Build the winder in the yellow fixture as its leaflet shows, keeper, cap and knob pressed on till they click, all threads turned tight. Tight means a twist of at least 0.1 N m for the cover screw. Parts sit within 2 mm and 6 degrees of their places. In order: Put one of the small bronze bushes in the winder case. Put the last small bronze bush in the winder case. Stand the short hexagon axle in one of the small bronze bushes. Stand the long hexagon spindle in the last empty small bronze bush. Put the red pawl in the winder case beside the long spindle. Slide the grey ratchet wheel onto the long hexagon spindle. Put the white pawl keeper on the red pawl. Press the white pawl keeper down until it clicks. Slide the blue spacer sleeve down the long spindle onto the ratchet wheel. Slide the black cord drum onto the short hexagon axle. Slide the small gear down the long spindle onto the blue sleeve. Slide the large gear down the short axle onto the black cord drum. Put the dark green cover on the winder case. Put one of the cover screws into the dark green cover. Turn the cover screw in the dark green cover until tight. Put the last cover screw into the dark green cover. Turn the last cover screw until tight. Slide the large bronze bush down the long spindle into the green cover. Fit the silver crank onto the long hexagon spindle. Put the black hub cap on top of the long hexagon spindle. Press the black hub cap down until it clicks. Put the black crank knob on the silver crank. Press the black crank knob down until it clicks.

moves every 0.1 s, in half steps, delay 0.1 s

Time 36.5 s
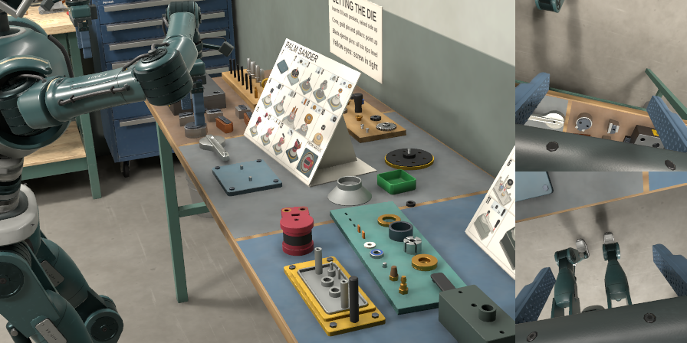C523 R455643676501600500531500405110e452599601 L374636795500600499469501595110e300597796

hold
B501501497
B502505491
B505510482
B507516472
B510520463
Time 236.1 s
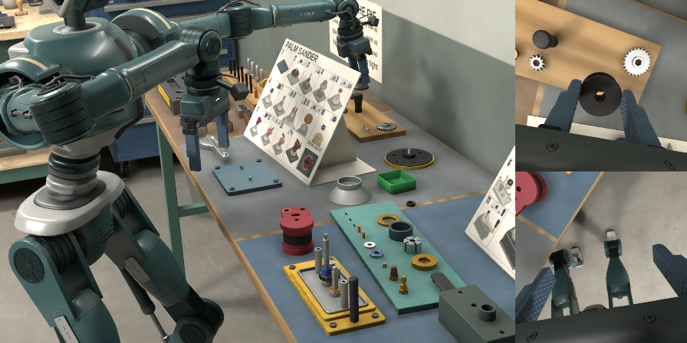C523 R469643612501600500461500408110e417600560 L562671809520598509538501407044e477619791

B524472500
B521475500
B518479500
B515482500
B512486500
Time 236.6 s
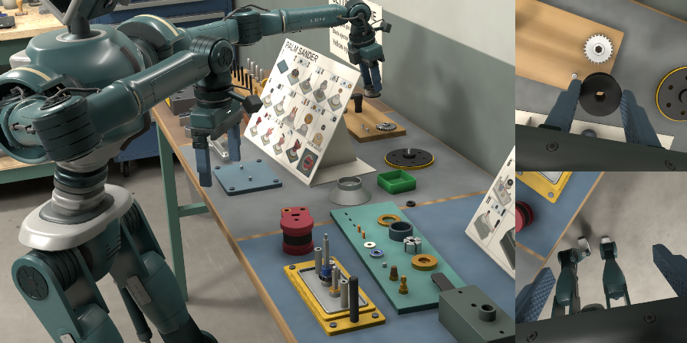C523 R475643594500600500460500408110e423600542 L568671791520598509538501407044e483619772

B508491500
B504496500
hold
hold
hold
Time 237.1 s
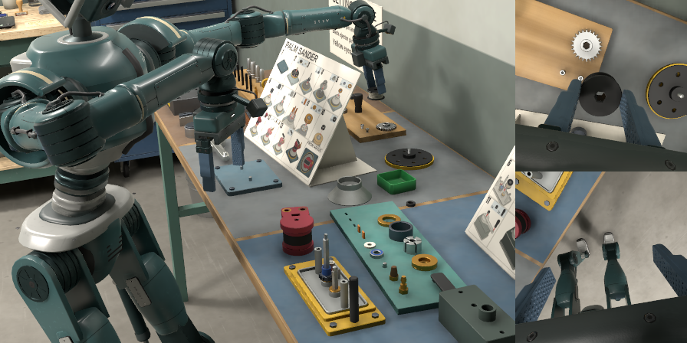C523 R476643590500600500460500408110e425600536 L569672787520598509538501407044e484619767

hold
L509498479500504500500
L519496452500508500500
L529496426500514500500
L532496408500520500500
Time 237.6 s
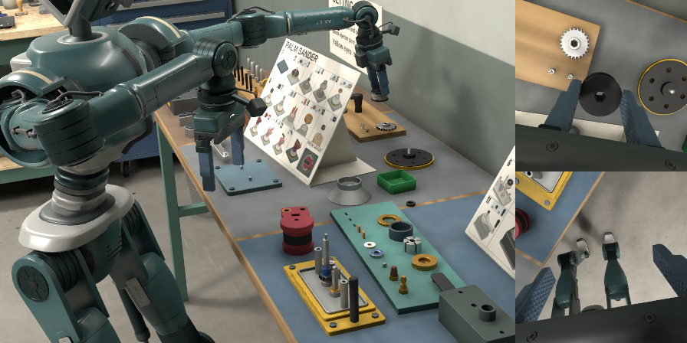C523 R476643590500600500460500408110e425600536 L572671780520598508534501406044e486619766

L533496396500522500500
L531496393500522500500
L526496393500522500500
L523496390498524501500
L518496391498526501500
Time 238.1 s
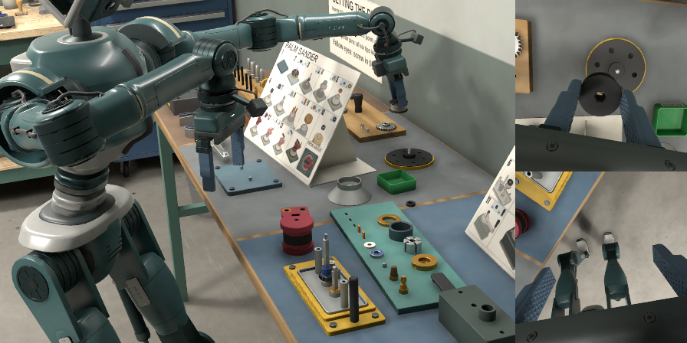C523 R476643590500600500460500408110e425600536 L580670751521598504513501401044e493619758

L514494391500526500500
L510494388500526500500
L505496389500526500500
L502496391500526500500
L499496390500528500500
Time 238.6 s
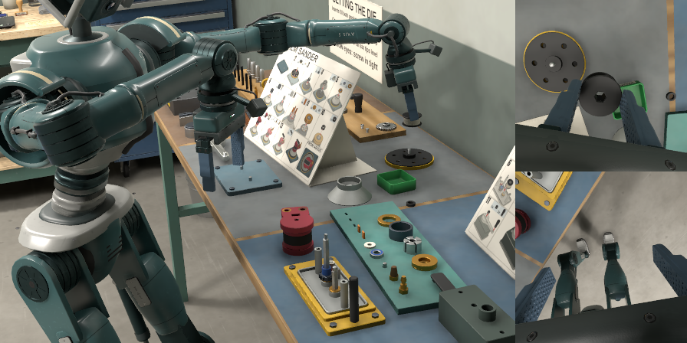C523 R476643590500600500460500408110e425600536 L583669718521598498486501401044e501620746

L497496389500528500500
L492496389498528501500
L488496390498528501500e518490455
L484496392499528498500e518490455
L481496391499528498500e516498452
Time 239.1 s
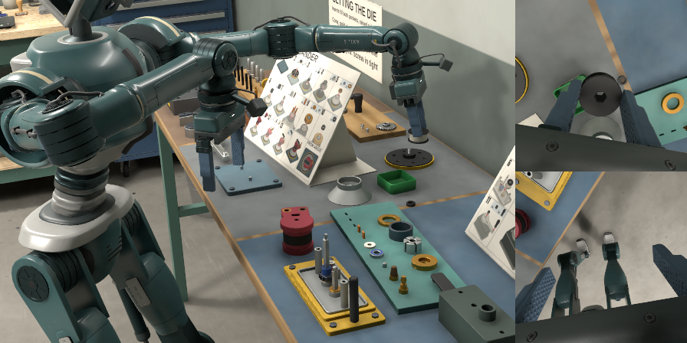C523 R476643590500600500460500408110e425600536 L581668690519598493463500407044e506619736

L478496393500528500500
L473496393500528500500
L471496392500528500500
L466496393500528500500
L465496394500528500500
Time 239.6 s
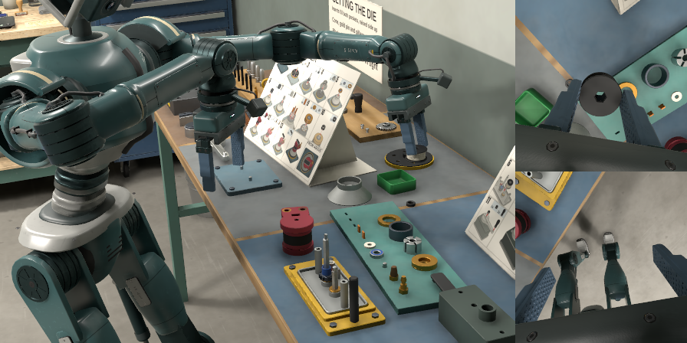C523 R476643590500600500460500408110e425600536 L574667661517598488439501421044e510619721

L462496397498528501500
L459496399498528501500
L454496400500528500500
L451496402500526500500
L446496402500526500500
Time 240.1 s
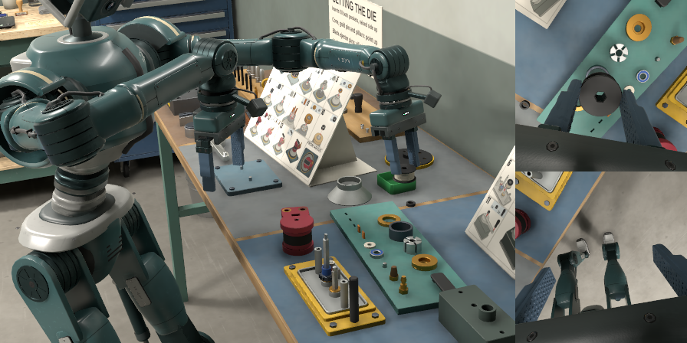C523 R476643590500600500460500408110e425600536 L562666632513598484420500439044e511618704

L443496404500526500500
L440496407500526500500
L438498408500524500500
L435498410500524500500
L432500412499524498500
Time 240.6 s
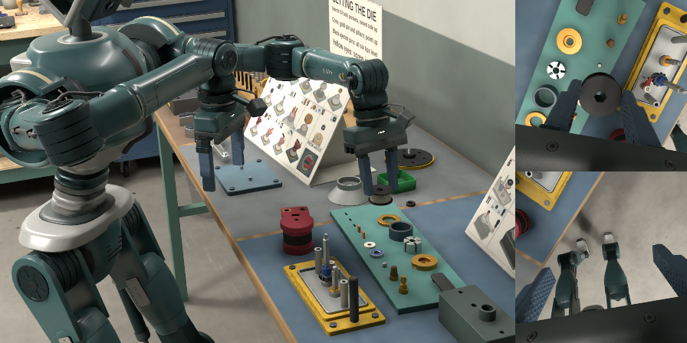C523 R476643590500600500460500408110e425600536 L544665604508598481407500462044e506617681

L427502417497522499500
L427506420498522501500
L428516426500520500500
L433532435500518500500
L459558464500510500500
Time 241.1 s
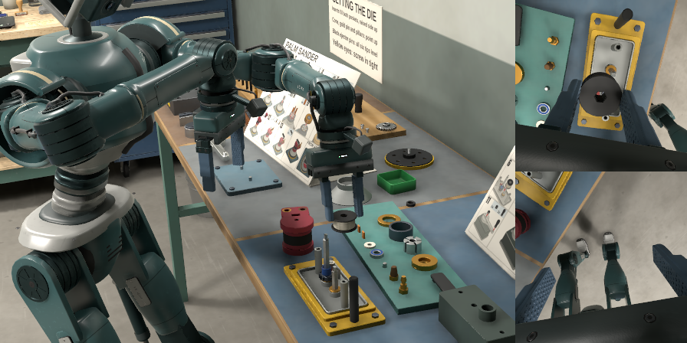C523 R476643590500600500460500408110e425600536 L526668585505598480402501480044e500618668

L487576489
L501568502
L501546502
L500524500
hold
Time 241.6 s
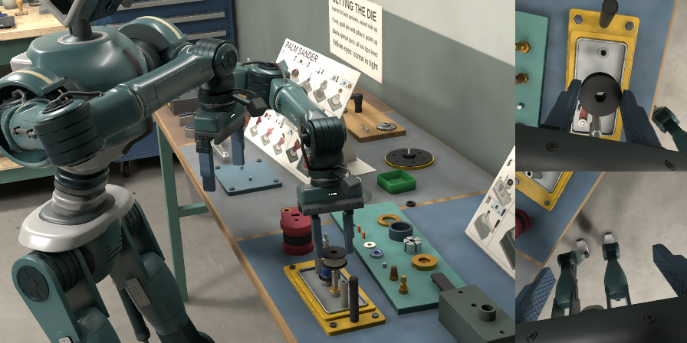C523 R476643590500600500461500408110e425600536 L523683582504598479402500483044e497626665

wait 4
L501498502
hold
L501498502
hold
hold
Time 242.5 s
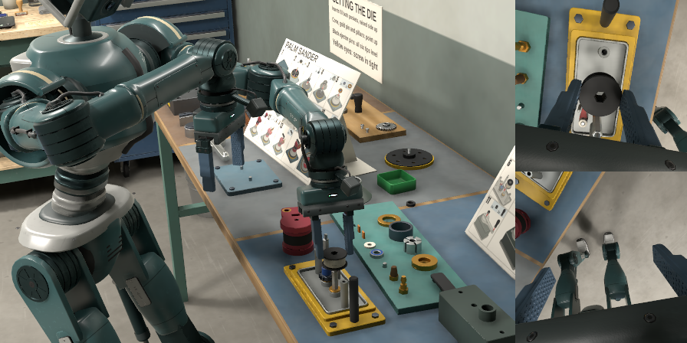C523 R476643590500600500460500408110e425600536 L523683582504598479402500483044e497626665

L498502501
L497504499
L500512500
L500518500
L500520500
L500518500500502500500
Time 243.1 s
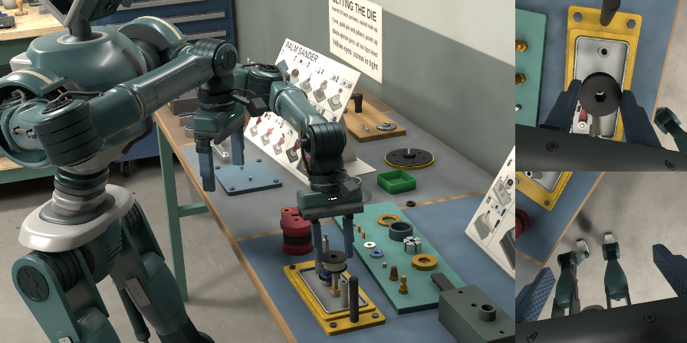C523 R476643590500600500460500408110e425600536 L523686582504598479402500483044e497628665

L498512501
hold
L500500500
hold
hold
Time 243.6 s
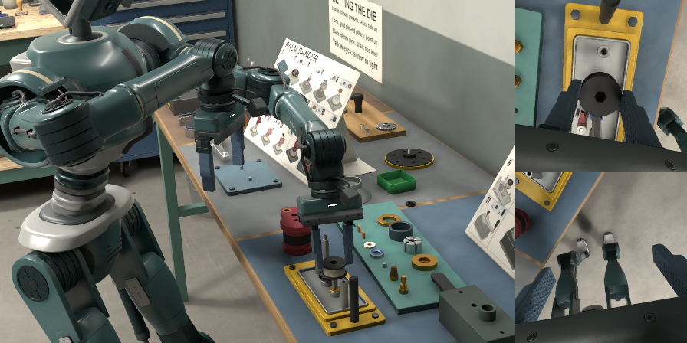C523 R476643590500600500460500408110e425600536 L523688582504598479401500483044e496629665

L500512500
L500524500
L500530500
L500528500
L500524500
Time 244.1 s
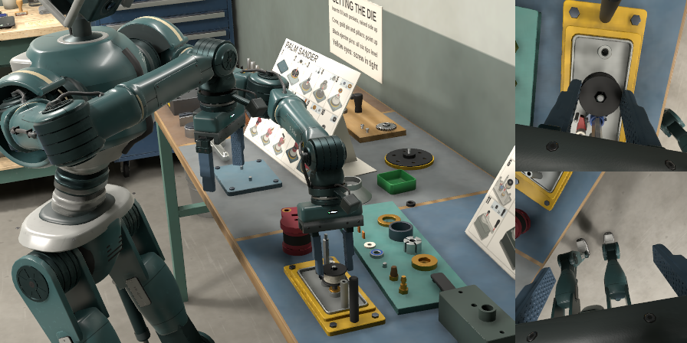C523 R476643590500600500460500408110e425600536 L523693582504598479401500483044e495631664

L500516500
hold
hold
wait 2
L500502500500500500510
hold
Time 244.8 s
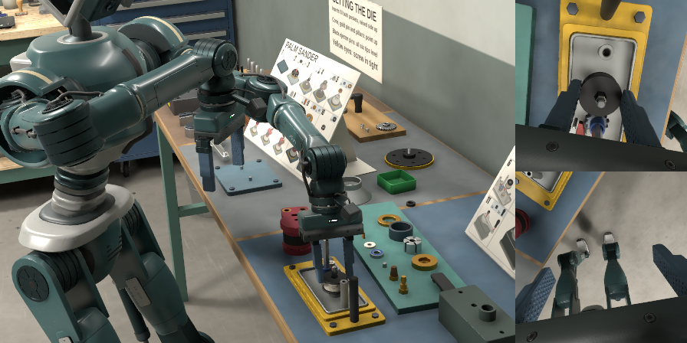C523 R476643590501600500460500408110e425600536 L523696582504598479401500483044e495632664

hold
hold
L500488500
L500466500
L500438500
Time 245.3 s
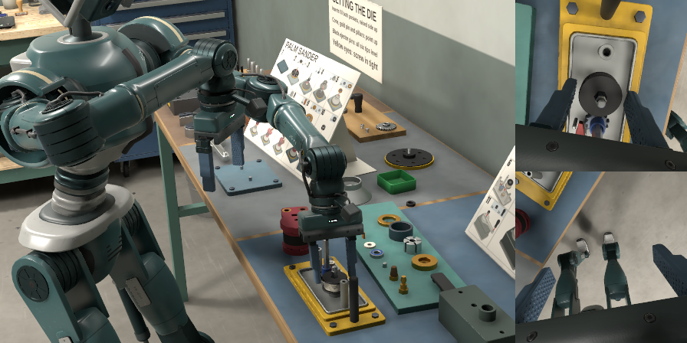C523 R476643590500600500460500408110e425600536 L523694582504598479401500483054e496631664

L500412500
L513408511500498500500
L536422528500496500500
L558446545498494501490
L574470561497492499500
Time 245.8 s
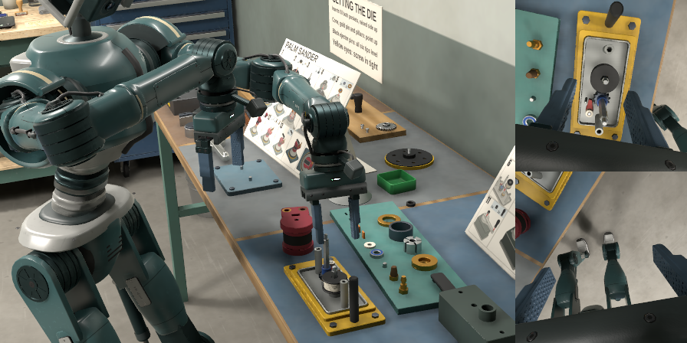C523 R476643590501600500460500408110e425600536 L526675585504598479402501482054e499622668

L578484573496492500500
L576488576496492500500
L575492579496490498500
L572496581496490498500
L569498585495492499500
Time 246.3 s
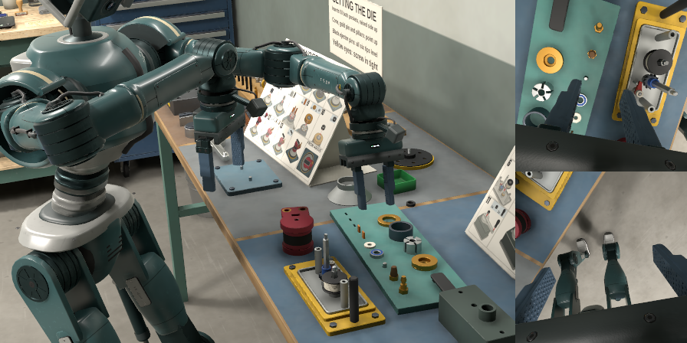C523 R476643590501600500460500408110e425600536 L546669604507597476403501474044e507620683

L566498587496492500500
L560498588497490499500
L557500592496488498500
L554500594495490499500
L552500595495490499500
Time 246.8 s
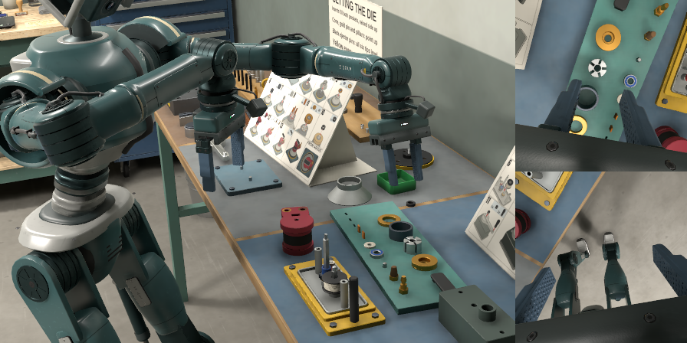C523 R476643590501600500460500408110e425600536 L564669628511596473406501465044e510621701

L547500595496490498500
L543500600496490498500
L538498603496490498500
L535498602496490498500
L530500600496490498500
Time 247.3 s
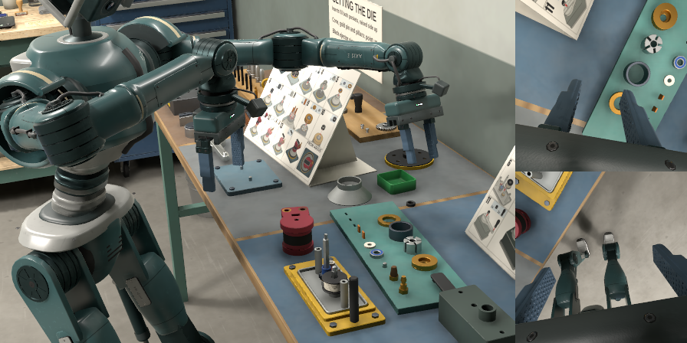C523 R476643590501600500460500408110e425600536 L577669658516594470410501456044e509622723

L527500604496488498500
L524498606496488498500
L519498606495490499500
L513500608496490498500
L509500608496490498500
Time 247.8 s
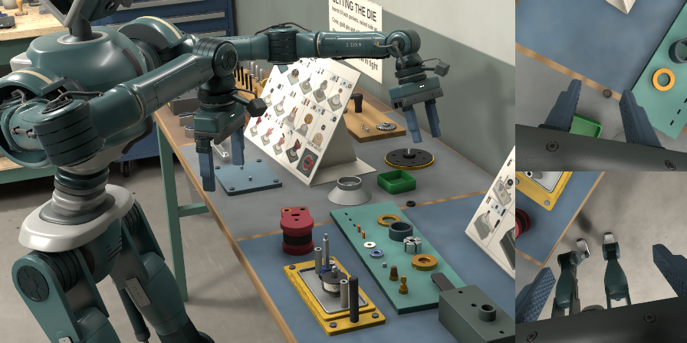C523 R476643590501600500460500408110e425600536 L584668687521592468415500447044e504623739

L506498607496490498500
L502498607496490498500
L497500608496490498500
L493500608496492498500
L488500608498492497500
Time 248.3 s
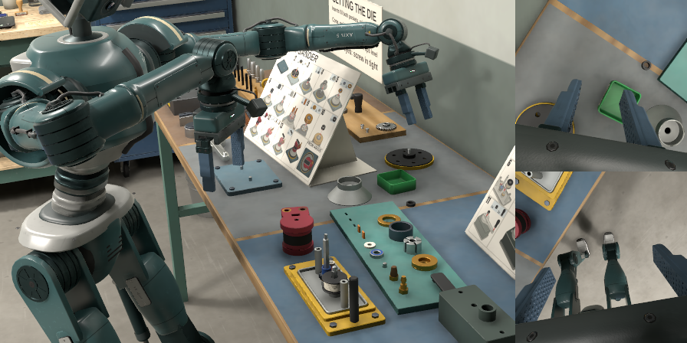C523 R476643590500600500460500408110e425600536 L584668717526591467421500439044e496623754

L484498606498492497500
L481498600496492498500
L480500590497492499500
L482500573499494498500
L486500552
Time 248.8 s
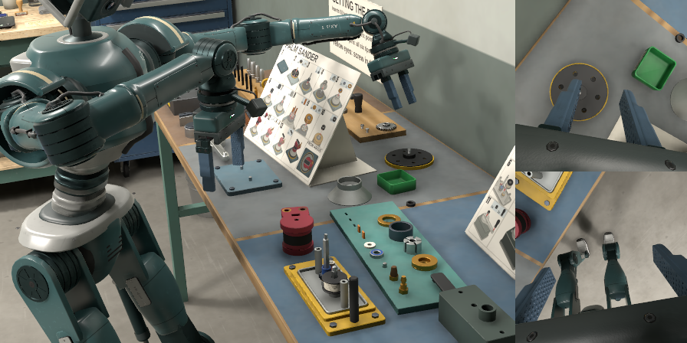C523 R476643590501600500460500408110e425600536 L580668742531589466425501434044e488622763

L490500531500498500500
L496500514
hold
hold
hold
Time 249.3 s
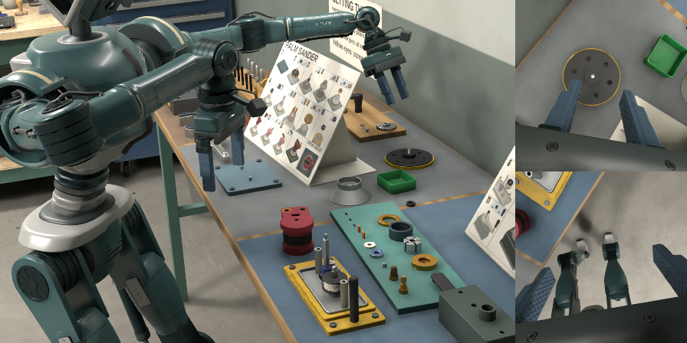C523 R476643590500600500460500408110e425600536 L578668750532589467426501432044e485622766

hold
B499501500
B496504500
B492509500
B488514500
B484518500
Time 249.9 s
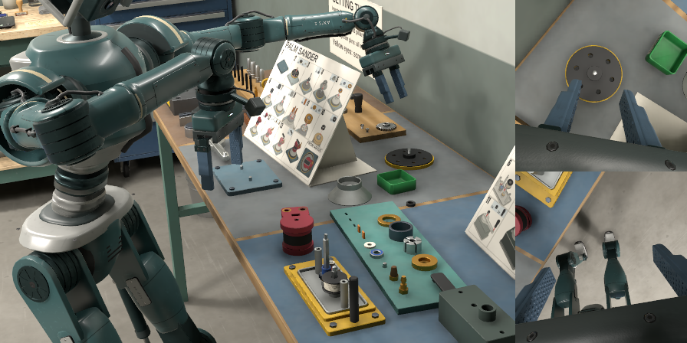C523 R475643594500600500461500408110e423600541 L576668754531589467426501432044e484622770

B481522500
B478525500
B475529500
B472531500
B470533501
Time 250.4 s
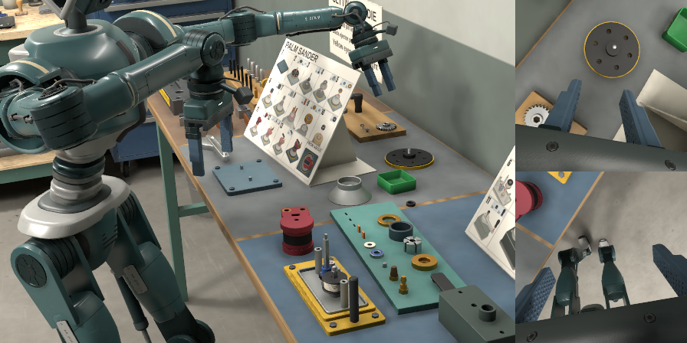C523 R469643610500600500460500408110e419600554 L571668770531589467426501432044e479622784

B468535501
B468537500
B467538500
B467537500
B468536500
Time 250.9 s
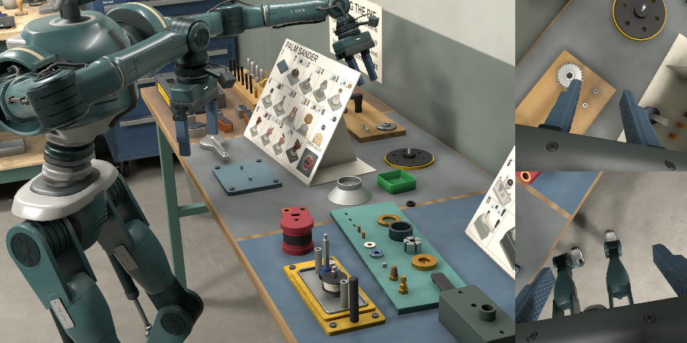C523 R460643638500600500461500408110e409600584 L561668798532589467427501432044e469622814

B469536500
B470534500
B472532500
B474529500
B477526500
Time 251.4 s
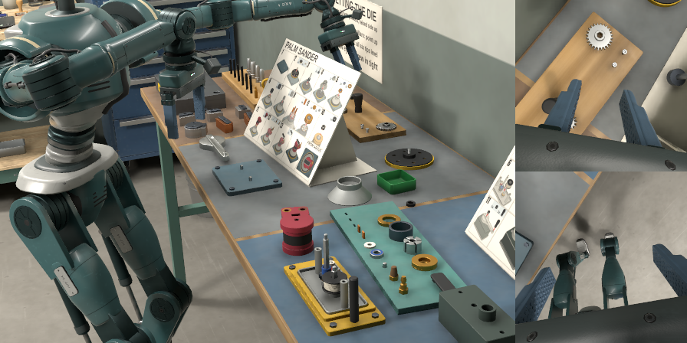C523 R453643659501600500461500408110e402600603 L554668819532589467427501432044e462622833

B480523500
B483519501
B487514501
B491510500
B495505499
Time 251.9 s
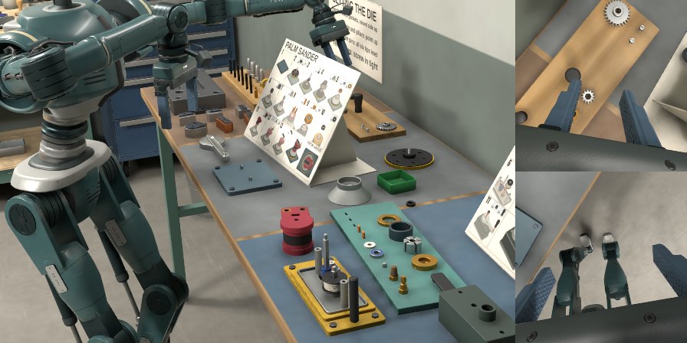C523 R448643673501600499461500408110e397600619 L549668833532589467427501432044e457622849

hold
hold
hold
hold
hold
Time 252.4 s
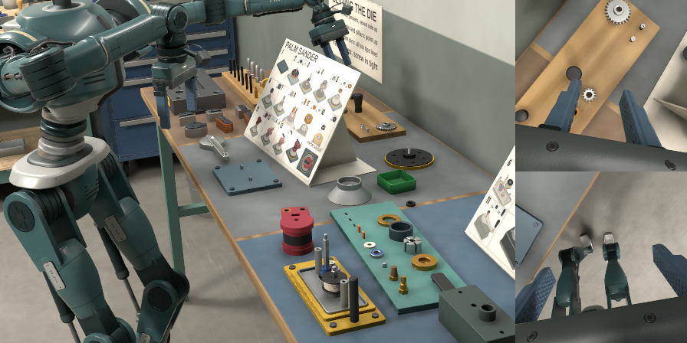C523 R448643673500600500461500408110e397600620 L549668833532589467427501432044e457622849

L500518504
L502540508
L503566510
L504582511
L500586509
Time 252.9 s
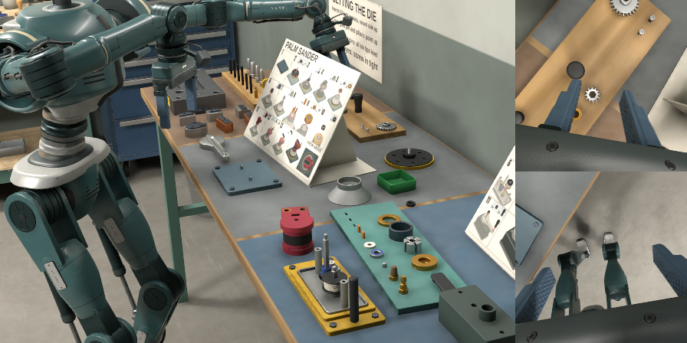C523 R448643674501600500461500408110e397600620 L550681835531589467426501432044e458626848

L499582503
L498564501
L500542500
L501520502
hold
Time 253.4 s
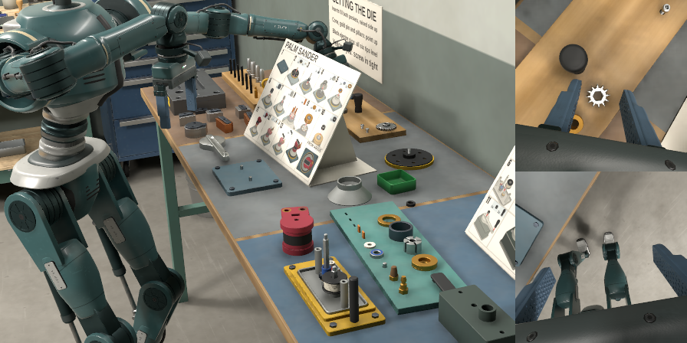C523 R448643674501600500461500408110e397600620 L550695836531589467426501432044e459631846

hold
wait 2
L501514497499500498500
L501526497
L501528497
L500522500
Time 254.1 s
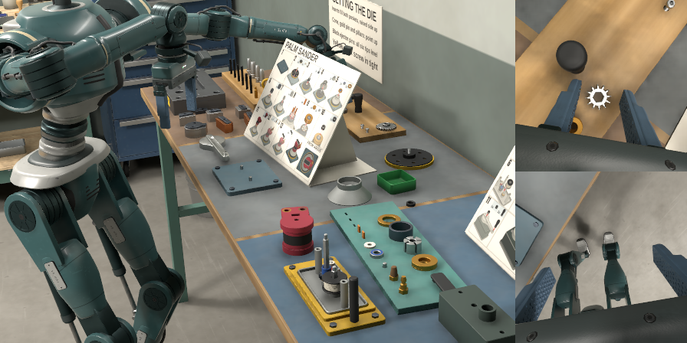C523 R448643674500600500461500408110e397600620 L550699836532589467426501432044e460633844

L501514502
L500506500
hold
hold
hold
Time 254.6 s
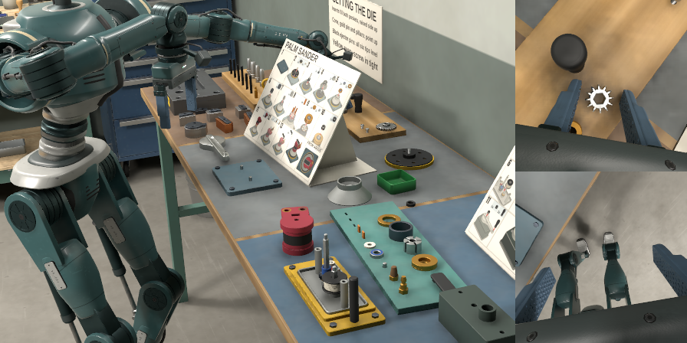C523 R448643674501600500461500408110e397600620 L550702836532589467427501432044e460634844

L500500500498500501460
L500500500498500501460
L500500500500500500460
L500500500500500500465
hold
hold
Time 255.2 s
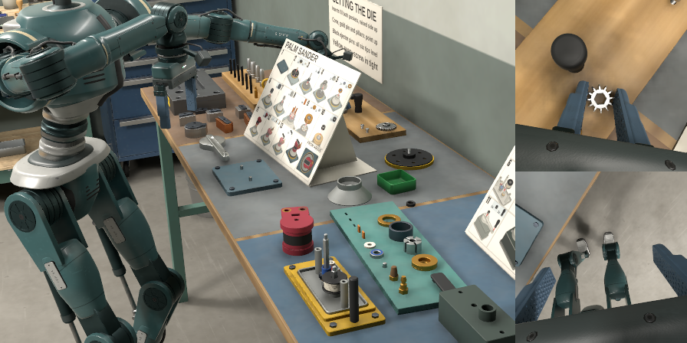C523 R448643674501600500461500408110e397600620 L550702836532588466427500432029e460634843

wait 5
L499502498
hold
hold
hold
L500484500
L500464500
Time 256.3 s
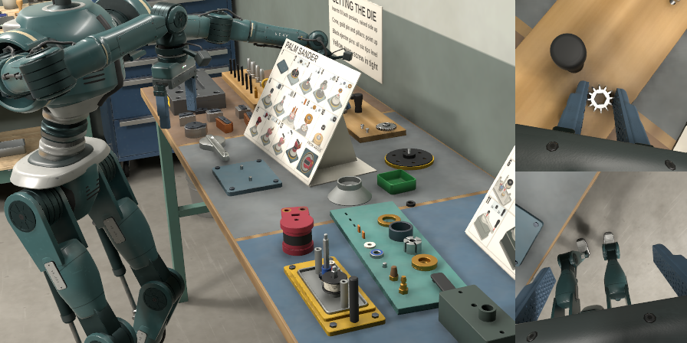C523 R448643674501600500461500408110e397600620 L549702835532589466427500432028e460634844

L501440502
L500426500
L502420499
L502418499
L500418500
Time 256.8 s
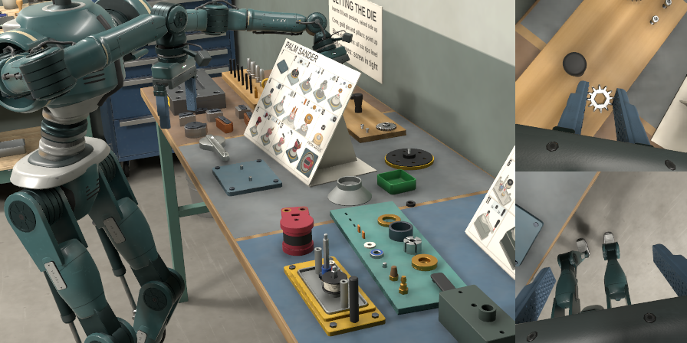C523 R448643674500600500461500408110e397600620 L550686835532588466427500432028e458628847

L500424500
L500442500
L500460500
L500480500
L500492500
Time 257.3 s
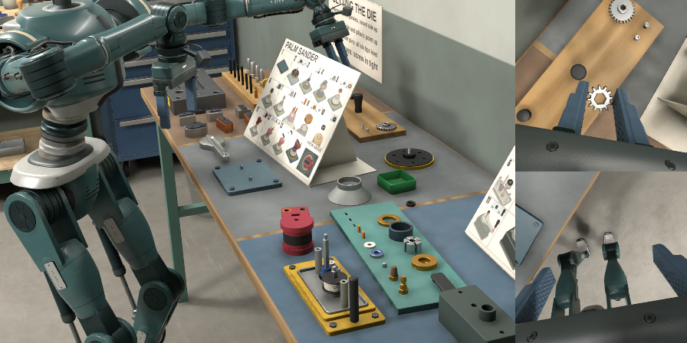C523 R448643674500600500461500408110e397600620 L550668835532588466427500432028e457623849

hold
hold
hold
B502497500
B506493500
B510489500
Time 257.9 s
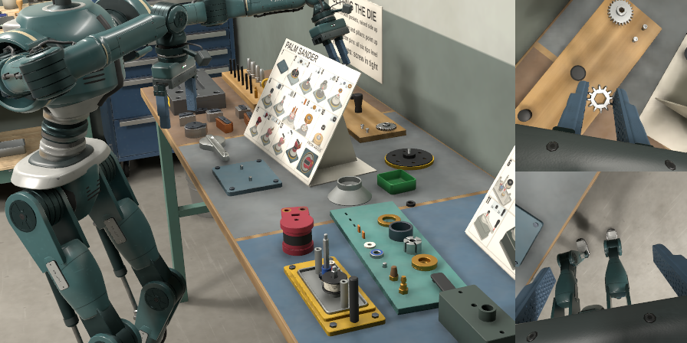C523 R448643673501600499461500408110e397600619 L550667835532588466427500432028e457622848

B513485500
B516481500
B519477500
B523473500
L502500499 B526470500
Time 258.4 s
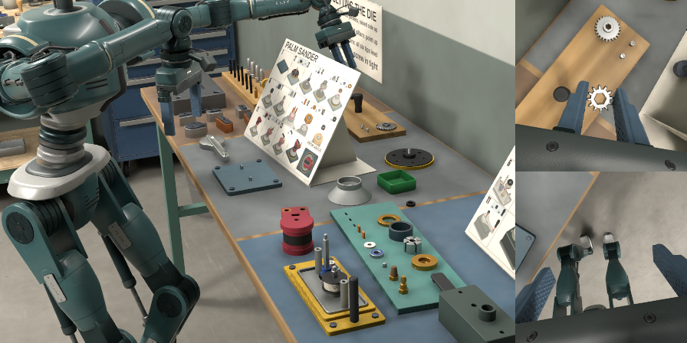C523 R452643660501600499461500408110e400600608 L554667822532588466427500432028e461622837

B527468500
B528466500
B530464500
B532463500
B532463500
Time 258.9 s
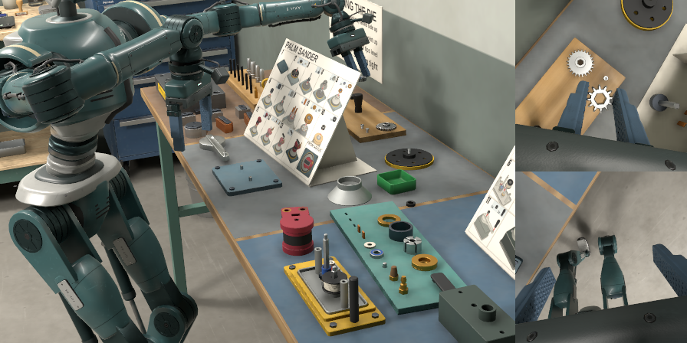C523 R460643634501600500461500408110e409600580 L562667796532588466427500432028e470623809

B532463501
B531464501
B530465500
B529466500
B526468500
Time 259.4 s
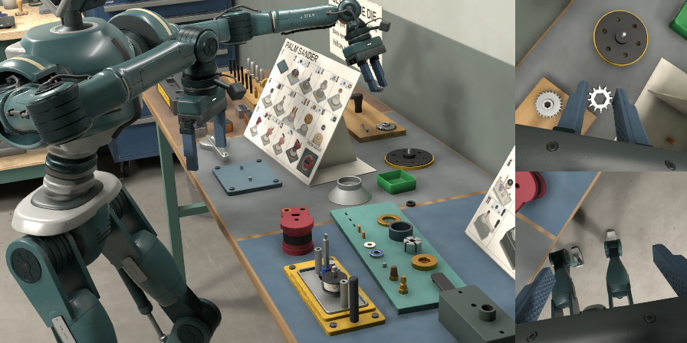C523 R468643610500600500461500408110e417600556 L570667772532588466427500432028e478623785

B524471500
B522475500
B519478500
B515482500
B512486500
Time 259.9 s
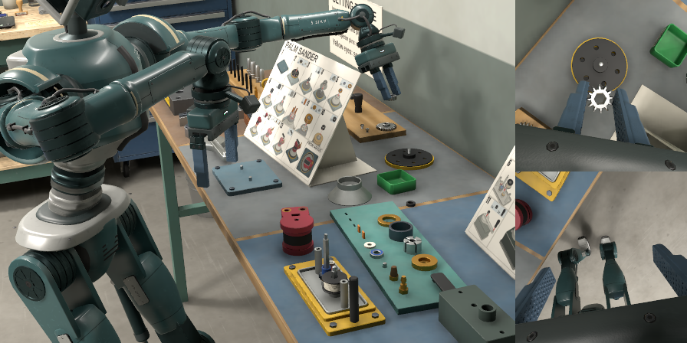C523 R474643594500600500461500408110e422600541 L575668756532589466427500432028e482623770

B509490500
B505494500
hold
hold
hold
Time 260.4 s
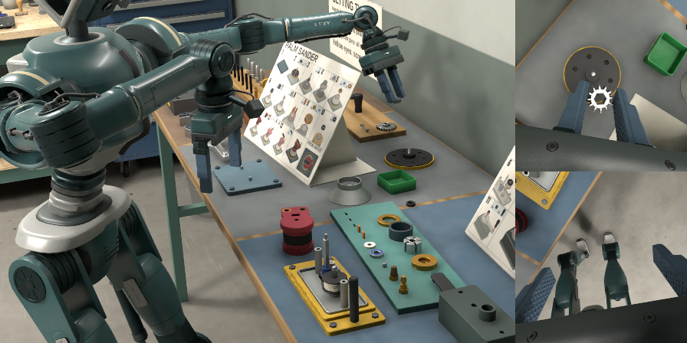C523 R475643589500600500461500408110e424600535 L577667751532588466427500432028e484623764

hold
hold
hold
hold
L500478500
L500452500
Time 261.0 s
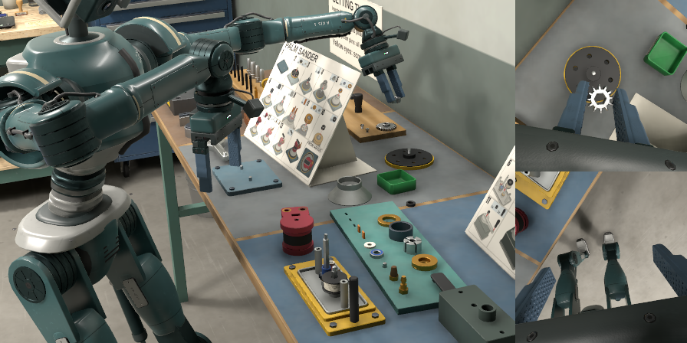C523 R475643589500600500461500408110e424600535 L577667751532589466427500432028e484622764

L500424500
L499410494
L496420461500504500500
L492442426500508500500
L485466405500510500500
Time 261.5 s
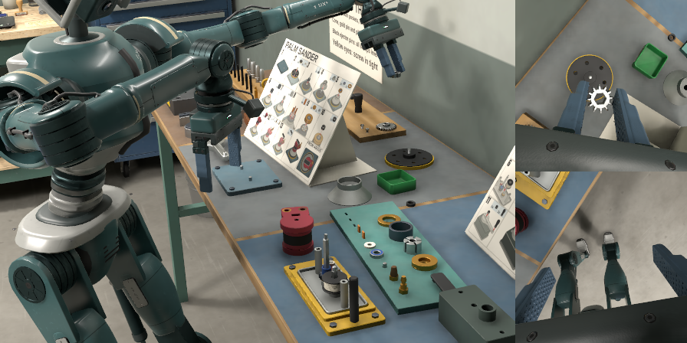C523 R475643589501600500461500408110e424600535 L576648748532588466426500433028e486618763

L480480396500512500500
L476490394500512500500
L473494396498512501500
L470496395498512501500
L467496394498514501500
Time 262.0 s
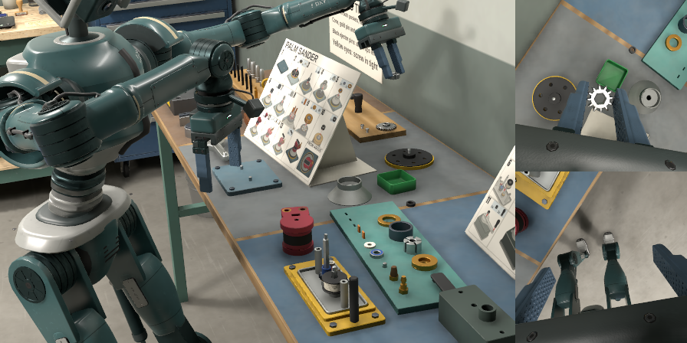C523 R475643589500600500461500408110e424600535 L571643720528588463419501441028e487618762

L465498398500514500500
L463498399500514500500e516496484
L462500397500514500500
L460502398500514500500
L461508400498514501500
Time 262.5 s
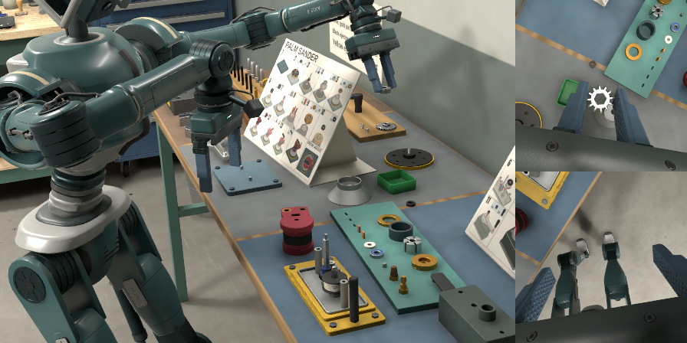C523 R475643589500600500461500408110e424600535 L561642692523588459412500452028e491618757

L461510400498514501500
L463514399500514500500
L463516399500514500500
L463518399500514500500
L464520401500514500500
